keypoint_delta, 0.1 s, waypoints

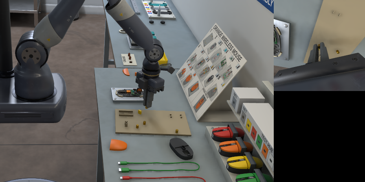R 107 842 1508, -1 100 -1, 65 0 -76, 8. Base. Camera 1697, 4 46 88, 100 -8 0

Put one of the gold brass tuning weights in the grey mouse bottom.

R474480578493500471491500497 B500500500
